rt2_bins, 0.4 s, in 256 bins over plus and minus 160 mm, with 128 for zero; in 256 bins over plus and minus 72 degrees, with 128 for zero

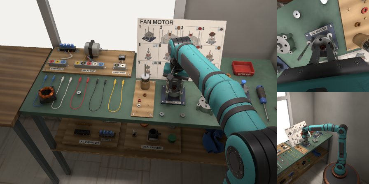R 529 381 68, 0 0 -100, -27 96 0, 22. Camera -212 151 882, 58 33 -75, 49 -87 -1

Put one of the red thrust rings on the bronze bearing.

0 128 128 135 128 128 128 203
